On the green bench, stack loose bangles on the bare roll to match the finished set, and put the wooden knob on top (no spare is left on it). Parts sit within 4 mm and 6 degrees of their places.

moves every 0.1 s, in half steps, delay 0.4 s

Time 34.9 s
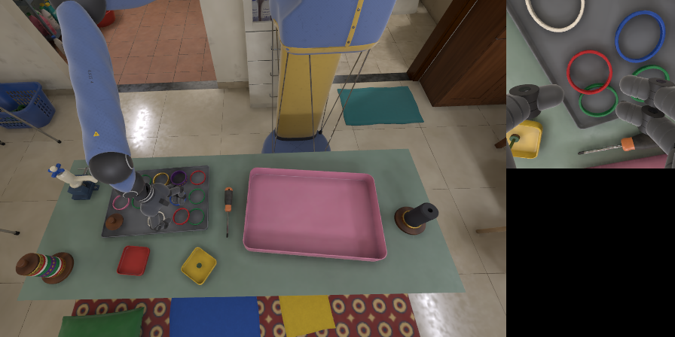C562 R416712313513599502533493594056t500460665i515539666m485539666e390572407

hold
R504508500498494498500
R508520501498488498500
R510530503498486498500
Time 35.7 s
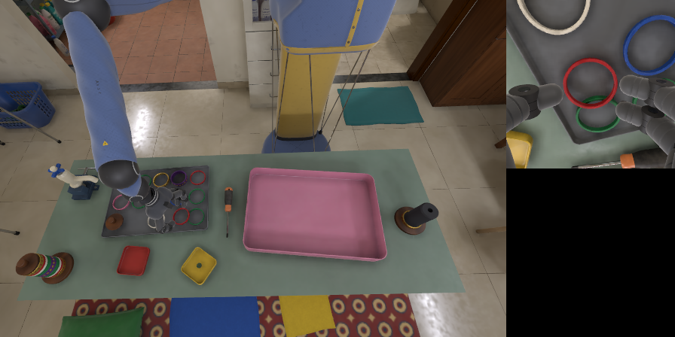C562 R417719313514599502526494596056t500460665i515539666m485539666e391575405

hold
Rt500502500i500499500m500499500
Rt500504499i500497500m500497500
Rt500505498i500496499m500497499
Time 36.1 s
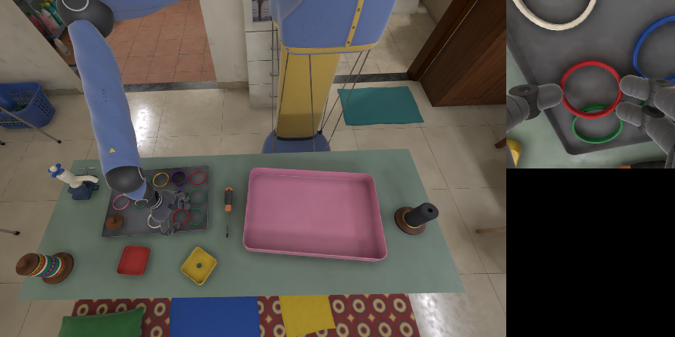C562 R418724313515599502522495597057t500460665i515539666m485539666e392577404

Rt500504499
R502500504m500497499
hold
hold
R502488504
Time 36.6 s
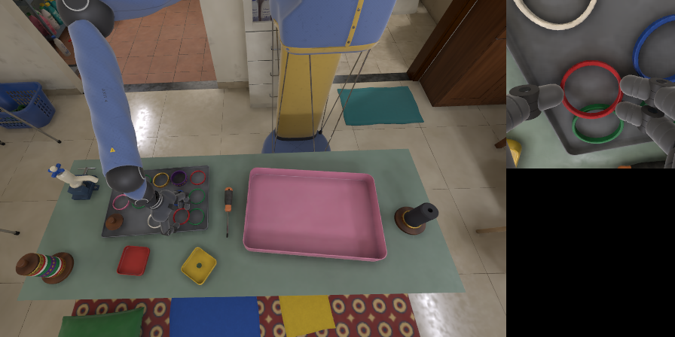C562 R418724313515599501522495597055t500461664i515539666m485538666e392577404

R504474504
R508454503
R516436501t500503499
R532416501500504500500i500497500m500498500e493468507
R550406502500508502500t500504498i500496499m500497499e495462508
R566402500502514502500t500505498
R576410501502518502500i500495499m500496499
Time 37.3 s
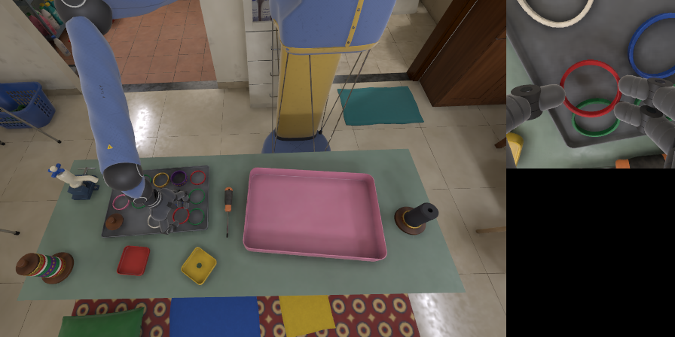C562 R419718314515599501523495597052t500462664i515537666m485537666e390574407

R590428500502520502500t500506498
R602444499502520502500
R613460498502522502500e524486460
R614472500502522500500
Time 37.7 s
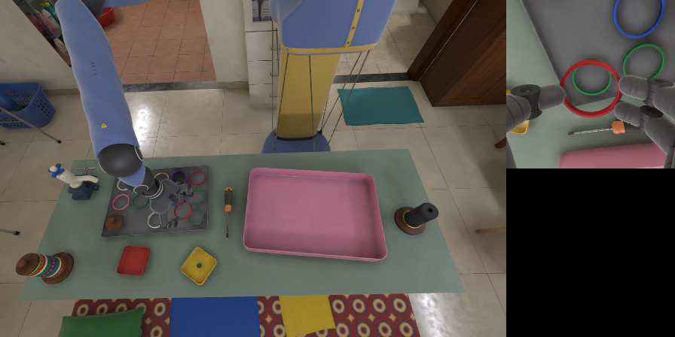C562 R430699313514599500530496595052t500462664i515537666m485537666e388567409

R616480500502520500500
R616488500502520500500
R617494498502522502500e541502439
R616498500500522502500e550504436
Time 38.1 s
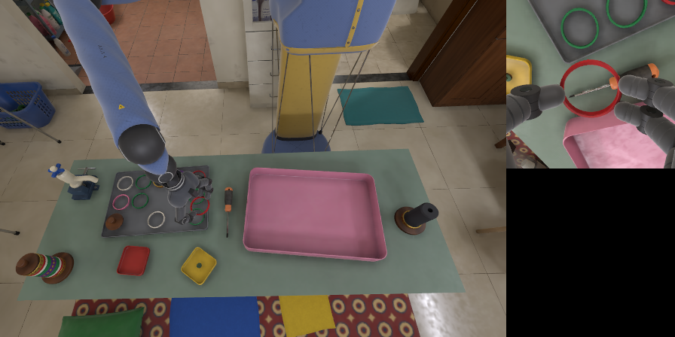C562 R448690313512599498543496590052t500462664i515537666m485537666e391564405

R619496498500520502500e548504438
R616496500502520500500e556508435
R617496498502520500500e560506433
R618500502502522500500e562510435
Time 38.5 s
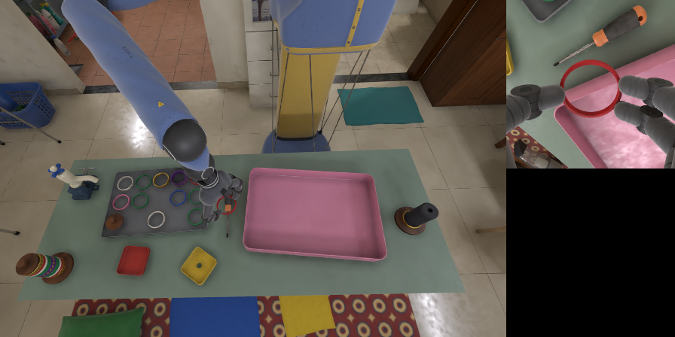C562 R472687312511599497557496582052t500462664i515537666m485537666e398564394

R616496502500522502500e568512436
R616496500500520502500e572510436
R619496498500520500500e582508435
R617496498502520500500
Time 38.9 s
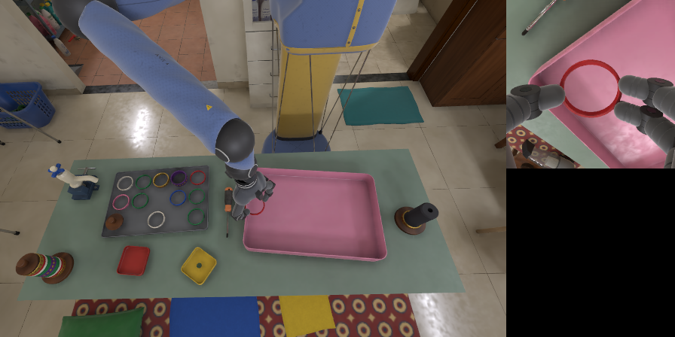C562 R500687312509600497570496571052t500462664i515537666m485537666e414565376

R617498498502520502500
R616498500500522502500
R618496500500522500500e593512448
R617496498500522500500e597510450
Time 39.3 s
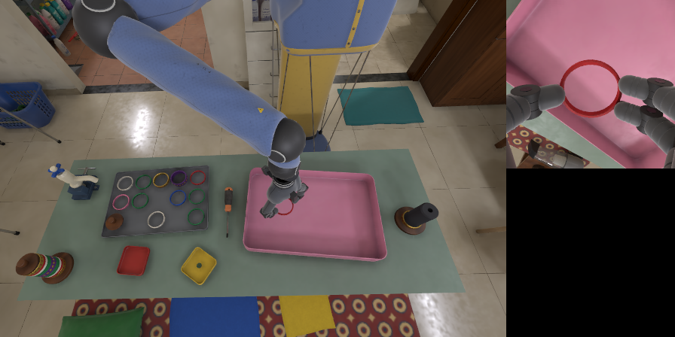C562 R521687311507600496579497561052t500462664i515537666m485537666e426565365

R617496498502520502500e601512450
R619496498502520502500
R618504502502520500500
R617496498500522500500
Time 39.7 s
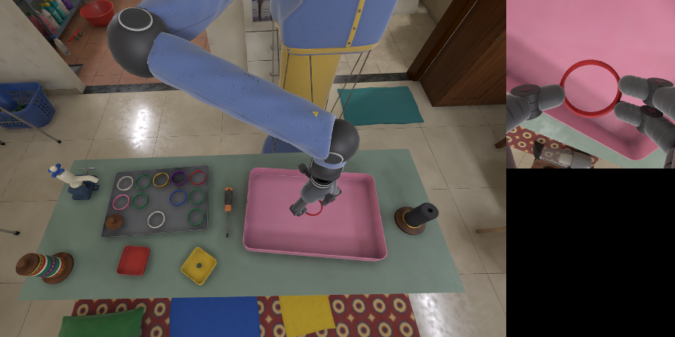C562 R548688311505600496589497546052t500462664i515537666m485537666e451568350

R615496498500522500500
R616498500500522500500
R618498500502520502500e636428478
R616496500502520502500e638424484
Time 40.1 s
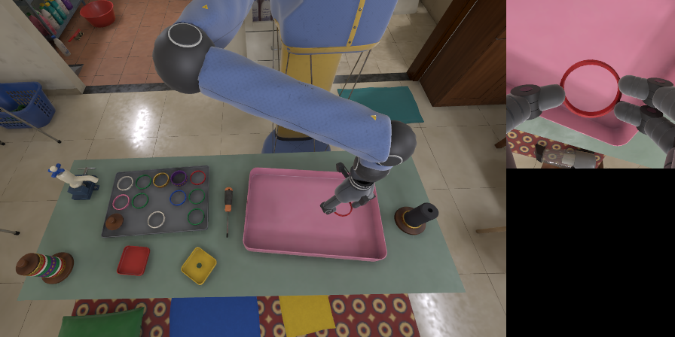C562 R573688310504600498595497531052t500462664i515537666m485537666e474571342

R619490496500522500500e629464491
R620496500500522500500e621488496
R615496496500520500500e622488503
R614502500500516500500e622506509
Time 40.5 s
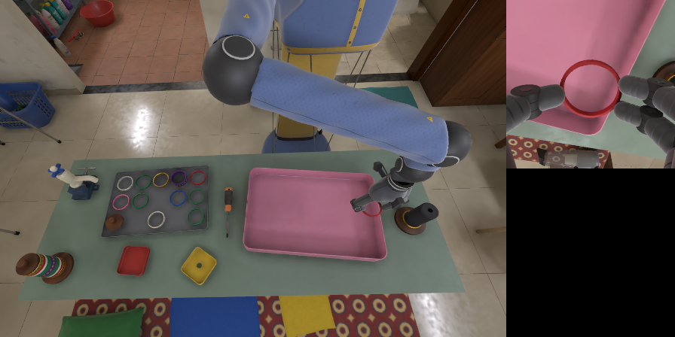C562 R597688309502600498599498516052t500462664i515537666m485537666e500564337

R613500498500512498500e609518511
R608500499500508498500
R582508499
R552518502
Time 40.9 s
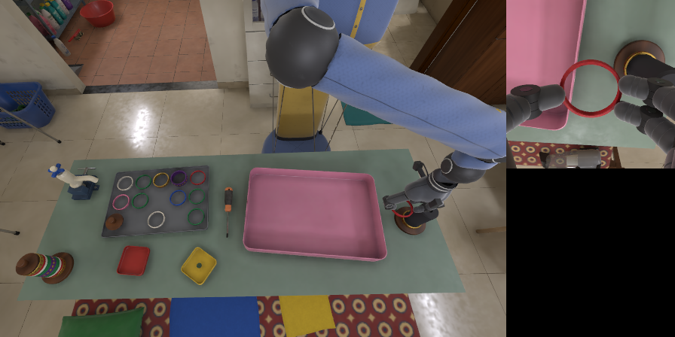C562 R622688309501600500600499501052t500462664i515537666m485537666e526562337

R524510502
R506502503
hold
hold
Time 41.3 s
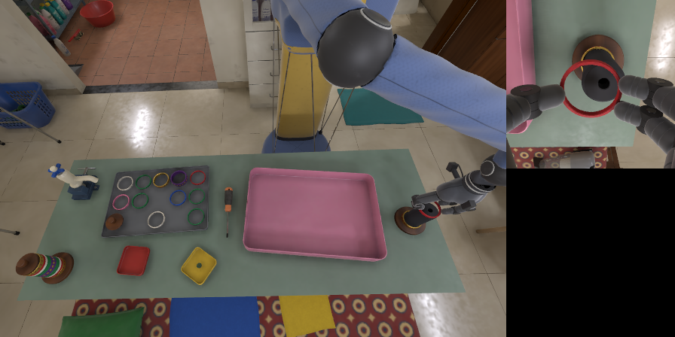C562 R641689308501600501600499496052t500462664i515537666m485537666e543566340

hold
hold
R500500502
R498500502
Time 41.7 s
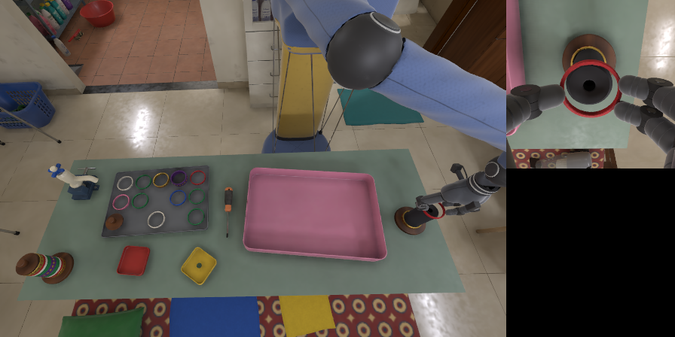C562 R643690308502600500600498496052t500462664i515537666m485537666e544567340

hold
hold
hold
R500506504t500505499i500495498
R500516504
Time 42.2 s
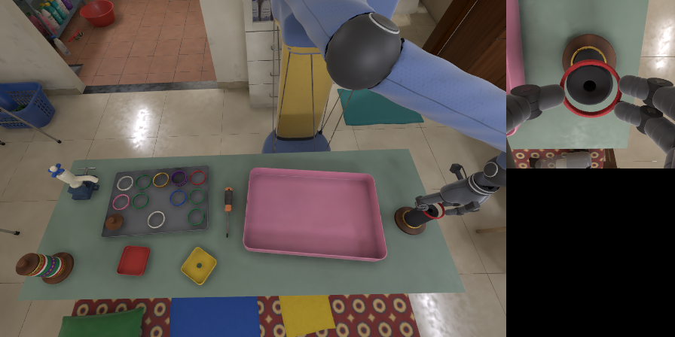C562 R643691308502600500600498496052t500462664i515537666m485537666e544567340

R500522502t500504499i500496498m500497499
R500522502
R500522502
R500524502t500504499m500498500
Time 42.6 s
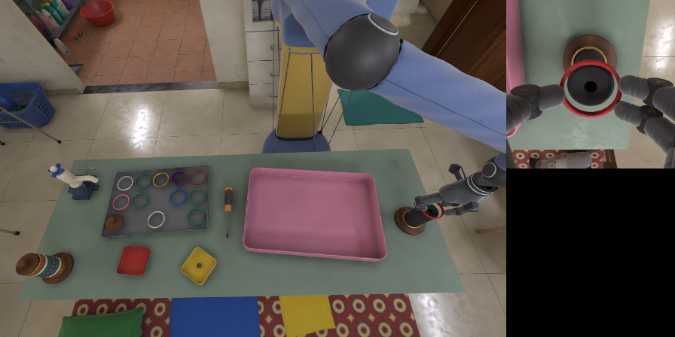C562 R643692309502600500600498496052t500462664i515537666m485536666e544568340

R500532502
R500544502
R500554502e518534504
R500556502
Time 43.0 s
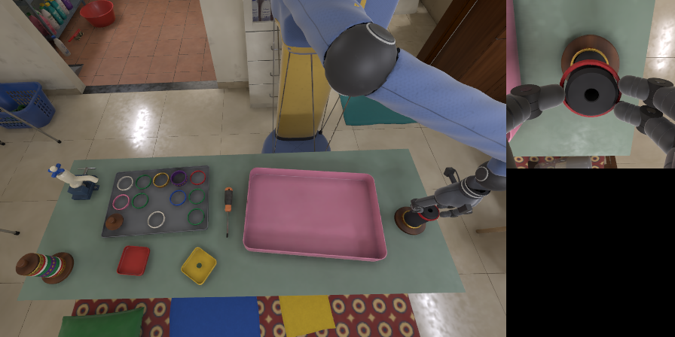C562 R643698308502600500600498496052t500462664i515537665m485536666e544572340

R500556502
R500554502
R500546502
R500532504t500502499i500498499m500499499
